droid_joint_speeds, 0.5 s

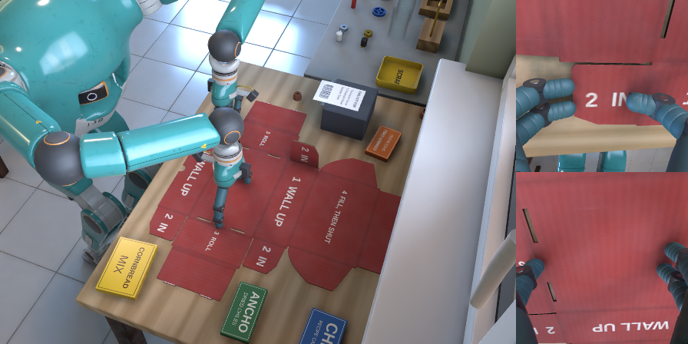R joints 131 49 -90 81 104 -83 -42, 588 -78 17, 1 1 -100, -19 98 0, 119, tips 0 -69 145, 12 69 146, -12 65 146. L joints 132 69 -92 123 -79 71 1, 439 109 4, 2 -11 -99, 19 -97 11, 46, tips 0 31 130, 12 -32 131, -12 -32 130. Torso joints 301. Base. Camera 1023 -649 1000, -34 53 -78, 84 54 0

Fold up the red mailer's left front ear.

[0.00, 0.00, 0.00, 0.00, 0.00, 0.00, 0.00, 0.07, 0.000, 0.002, 0.002, 0.000, -0.008, 0.003, 0.000, 0.003, 0.002, 0.00, 0.02, 0.00, 0.01, 0.00, 0.00, -0.01, 0.66, 0.000, 0.000, 0.000, 0.000, 0.002, 0.000, 0.000, 0.000, 0.000, 0.000, 0.000, 0.000, 0.000]
